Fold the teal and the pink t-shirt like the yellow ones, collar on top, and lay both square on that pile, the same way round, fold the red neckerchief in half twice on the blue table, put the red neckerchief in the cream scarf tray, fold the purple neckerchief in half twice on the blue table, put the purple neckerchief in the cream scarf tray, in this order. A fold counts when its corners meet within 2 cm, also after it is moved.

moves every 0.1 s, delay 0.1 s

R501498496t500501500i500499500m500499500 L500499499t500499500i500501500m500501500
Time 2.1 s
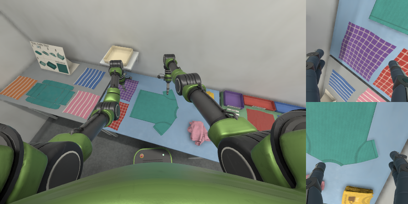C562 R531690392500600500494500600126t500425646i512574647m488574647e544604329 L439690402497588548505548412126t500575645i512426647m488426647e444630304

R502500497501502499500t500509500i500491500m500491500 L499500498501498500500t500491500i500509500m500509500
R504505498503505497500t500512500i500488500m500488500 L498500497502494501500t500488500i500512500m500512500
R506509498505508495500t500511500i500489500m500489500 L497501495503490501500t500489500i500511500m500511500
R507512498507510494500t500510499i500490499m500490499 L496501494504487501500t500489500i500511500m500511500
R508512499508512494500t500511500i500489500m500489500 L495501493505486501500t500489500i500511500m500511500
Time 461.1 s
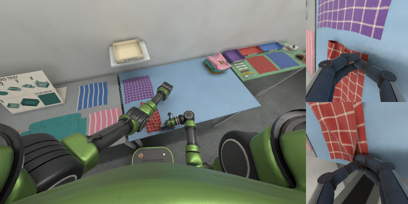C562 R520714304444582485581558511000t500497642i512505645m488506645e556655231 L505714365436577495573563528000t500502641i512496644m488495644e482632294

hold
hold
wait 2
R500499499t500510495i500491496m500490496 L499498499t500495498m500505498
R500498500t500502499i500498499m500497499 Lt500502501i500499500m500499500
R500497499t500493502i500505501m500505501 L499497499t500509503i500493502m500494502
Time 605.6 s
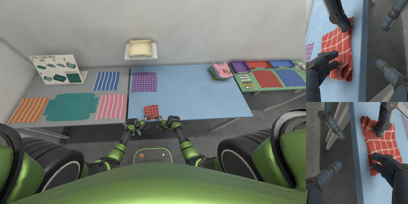C561 R509745330447569550498440580062t500460645i512539646m488539646e556656242 L490746334550562560502569427075t500547646i512455647m488455647e443656240

R500503499 L500504500m500501500
L500503499t500496500i500503500m500503500
R500502498 L500502498t500500499i500500499m500501500
L500501497i500501500
R500501498 L500500496t500501500
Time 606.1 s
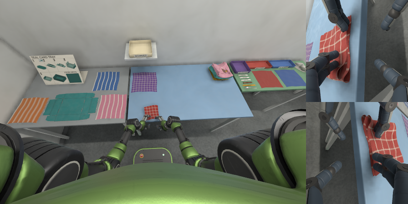C561 R509746330447568550498440580063t500460645i512539646m488541646e556656242 L490748334550562561502569428072t500545645i512456646m488455647e443656241

R500501498500500500500m500497501 L500500496m500502500
L500500496t500499500m500501500
R500501497m500496501 L500500496t500495500i500503500m500503500
R500501497500500500500m500495500 L500499496t500498500i500501500
R500501496 L500499496t500494500i500505500m500505500
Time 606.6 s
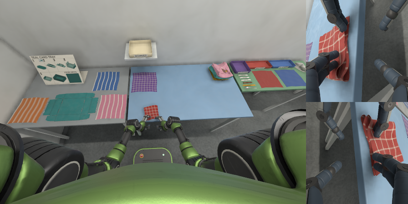C561 R509746330447568550498440580063t500460645i512539646m488542647e556656242 L490748333550562561502569428071t500544645i512457647m488454647e443656240

R500501496500500500500m500494500 L500499496t500500501i500501500m500503500
Rm500493500 L500499496t500497500i500502500
R500501496500500500500 L500499495501500500500t500501500m500504500
R500501496 L500499495t500497499i500502500m500502500
R500501495500500500500m500493499 L500499496t500493499i500506500m500505500
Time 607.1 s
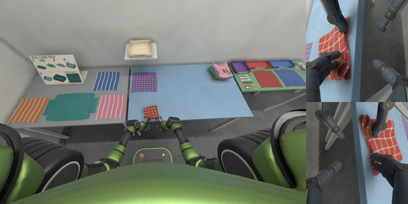C561 R509746329447568551498439579063t500460645i512539646m488541647e556656241 L490748331550562561502569428067t500541646i512459647m488455647e442656239

R500501495m500492499 L500499496501500500500t500499500i500501500m500501500
R500501495500500500500 L500499497502500500500t500494500i500505500m500506500
Rm500492499 L500499496t500502501i500500499m500506500
R501501496500500500500 L500498496503500500500t500499500i500502500m500505500
R501501496 L500499496503500500500t500501500m500505500
